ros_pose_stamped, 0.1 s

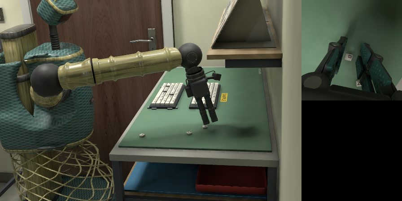R 795 -562 54, 26 3 -97, 13 -99 0, 30. Base. Camera 805 -1936 600, -14 93 -33, 99 13 -7
pose: {position: {x: 0.7949, y: -0.5616, z: 0.0543}, orientation: {x: -0.989, y: -0.064, z: -0.131, w: 0.009}}
gripper: {position: 0.0300}
base: {forward: 0.0000, left: 0.0000, turn_left: 0.000}

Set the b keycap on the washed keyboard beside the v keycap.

pose: {position: {x: 0.7979, y: -0.5616, z: 0.0415}, orientation: {x: -0.989, y: -0.064, z: -0.130, w: 0.009}}
